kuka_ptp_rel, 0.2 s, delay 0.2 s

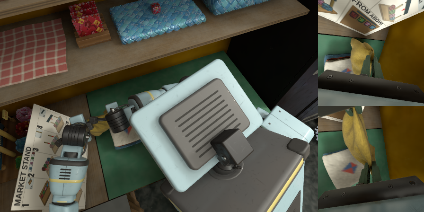R joints 122 -8 -82 73 48 -100 6, 605 84 204, 63 -17 -76, 70 -30 65, 8. L joints 107 44 -62 98 -115 75 117, 653 206 203, 59 -25 -77, 71 -31 64, 7. Torso joints 373. Base. Camera 127 216 980, 40 -33 -86, -70 -72 -4

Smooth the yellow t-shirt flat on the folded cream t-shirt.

R: PTP_REL {A1 0.20, A2 -0.07, A3 -0.32, A4 -0.11, A5 -0.16, A6 -0.10, A7 -0.20}
R: GRIP(6.4)
L: PTP_REL {A1 0.13, A2 -0.16, A3 0.02, A4 -0.30, A5 0.06, A6 0.06, A7 -0.15}
